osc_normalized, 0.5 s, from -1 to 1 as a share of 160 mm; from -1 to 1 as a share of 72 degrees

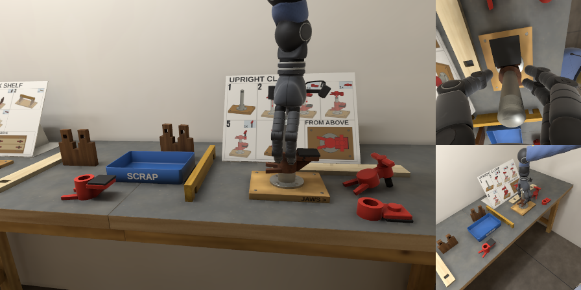R 885 -155 102, 0 1 -100, -100 -10 0, 62, tips 0 -43 176, 15 42 178, -15 41 178. Base. Camera 241 -303 311, 85 45 -29, 46 -89 -3

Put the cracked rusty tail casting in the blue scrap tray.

[-0.003, 0.004, -0.018, 0.008, 0.004, -0.014, 0.31, 0.000, 0.036, 0.000, 0.000, -0.034, 0.001, 0.000, -0.041, 0.000, 0.000, 0.000, 0.000]
